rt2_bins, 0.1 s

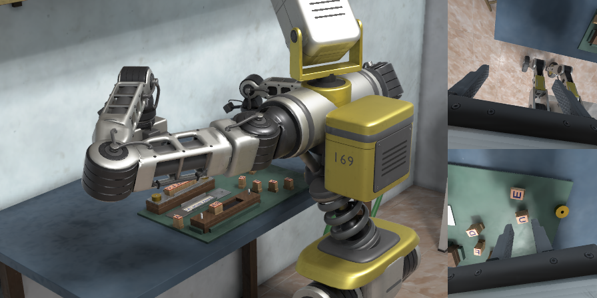R 521 -326 68, 0 0 -100, 35 -94 0, 32. L 287 295 272, 0 0 -100, 0 -100 0, 110. Base. Camera -811 1214 895, 64 -68 -37, -74 -68 -3

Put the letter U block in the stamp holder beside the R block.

0 128 128 125 128 128 128 182 128 128 128 128 128 128 0 128 128 128
